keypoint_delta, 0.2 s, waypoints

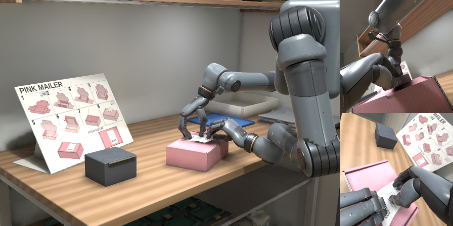R 94 405 1387, 16 99 -5, -99 16 -3, 25, tips 17 26 123, 25 67 125, 6 67 124, -15 69 121. L 158 397 1366, -69 42 59, 45 88 -10, 0, tips 16 -39 123, 24 -51 125, 6 -53 124, -13 -49 120. Base. Camera 1292, 0 23 97, 100 -1 0

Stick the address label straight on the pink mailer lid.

R501508501506499500497501499t500500500i500501501m500501500r500500500 L500500500t504486495i499510496m500505498r500500500
